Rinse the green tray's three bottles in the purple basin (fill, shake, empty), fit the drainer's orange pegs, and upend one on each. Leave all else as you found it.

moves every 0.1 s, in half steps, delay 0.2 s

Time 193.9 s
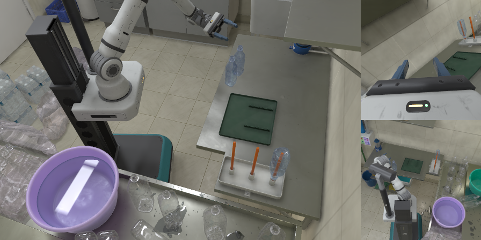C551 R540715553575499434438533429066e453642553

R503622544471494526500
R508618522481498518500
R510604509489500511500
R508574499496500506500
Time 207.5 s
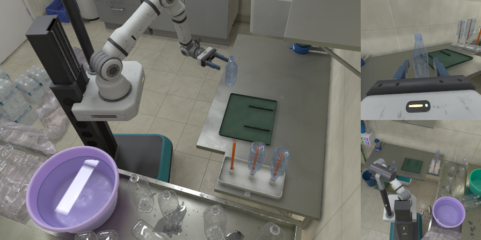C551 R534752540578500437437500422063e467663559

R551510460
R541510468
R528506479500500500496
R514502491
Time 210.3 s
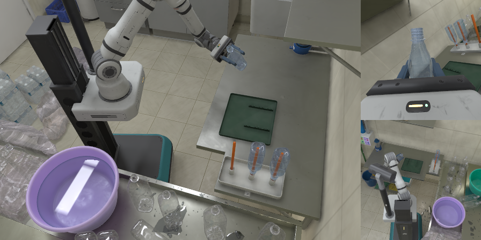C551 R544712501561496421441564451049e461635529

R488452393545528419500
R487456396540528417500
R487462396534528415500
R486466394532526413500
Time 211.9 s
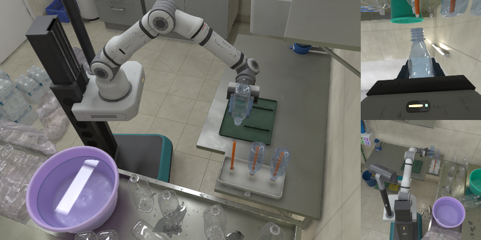C551 R530697405470500405595500470049e472645482

R494514485
hold
hold
hold
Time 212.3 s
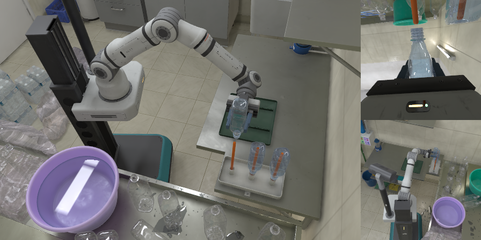C551 R528701400468500405595500468049e474648479

hold
R497500493
R492502484
R489506476502500499500
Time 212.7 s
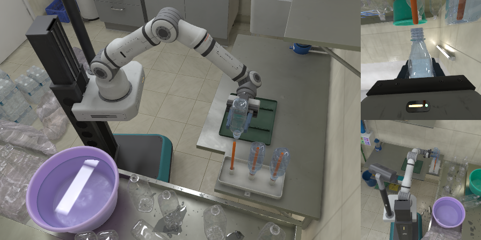C551 R528701399468500405595500468049e474648479

R489512476
R493520486
R496528495
R500538500
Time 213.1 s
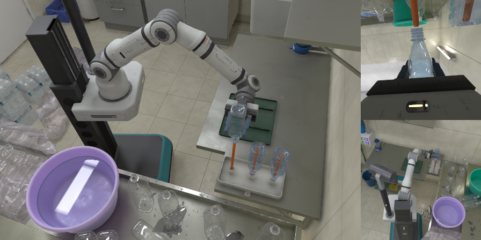C551 R526703395468501405595500468049e473649476

R500548500
R500566500
R500582500
R500590500
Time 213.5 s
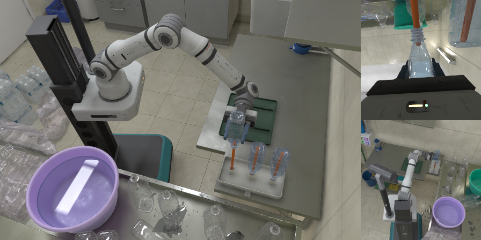C551 R526714395468501405595500468049e477654475

R500588500
R500586500
R500584500
R500568500
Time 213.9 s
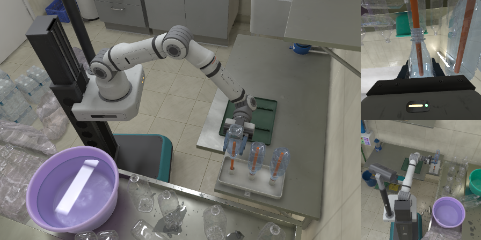C551 R526730395468500405595500468049e482663473

R500548500
R500532500
R500522500502500499512
R500510500
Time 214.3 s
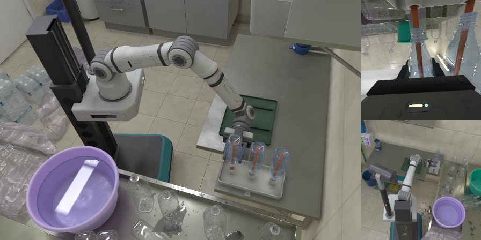C551 R526744395468500405595500468049e486674471

R498502501500500500500
hold
R500500500
hold
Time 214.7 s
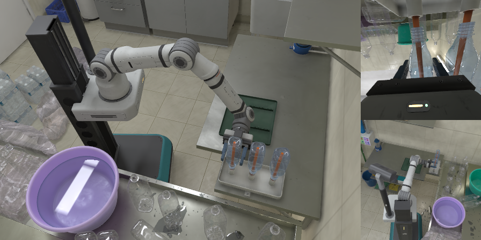C551 R526746395468501405595500468061e487675471

hold
hold
hold
hold
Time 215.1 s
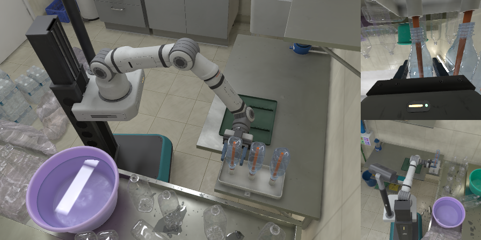C551 R526746395468501405595500468061e487675471

hold
hold
hold
R503494509
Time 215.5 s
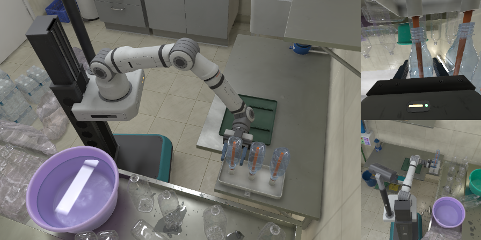C551 R526746395468501405595500468061e487675471

R508486521
R512474538
R517466551
R520460561
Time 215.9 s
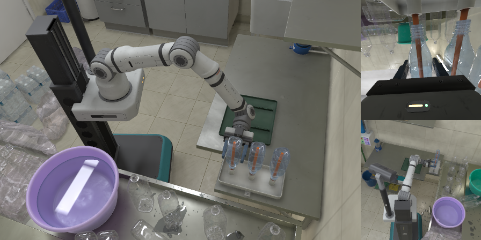C551 R528743399468501405595500468061e487673474

R521456563
R522446564
R521438567
R521438563
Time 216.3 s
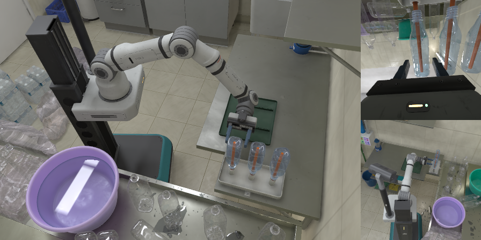C551 R532734412468501405595500468061e487667483

R518444553
R512458538
R507472523
R504488511
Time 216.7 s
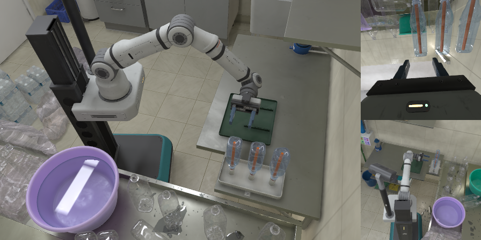C551 R536722424468501405595500468061e485661490

hold
hold
hold
hold
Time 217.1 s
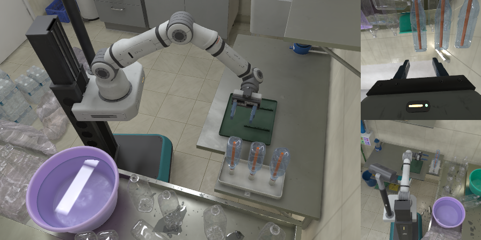C551 R537721425468501405595500468061e485660491

hold
hold
hold
hold
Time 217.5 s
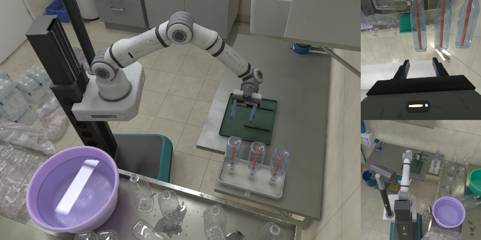C551 R537721425468501405595500468061e485660491

hold
hold
hold
hold
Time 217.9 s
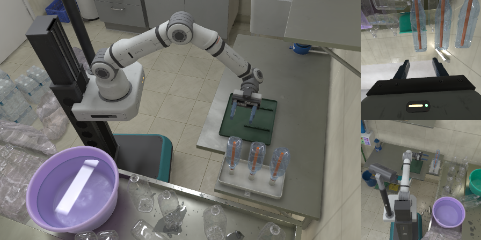C551 R537721425468501405595500468061e485660491

hold
hold
hold
hold
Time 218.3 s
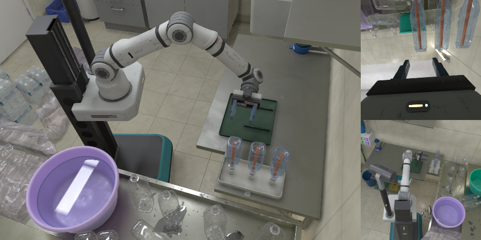C551 R537721425468501405595500468061e485660491

done
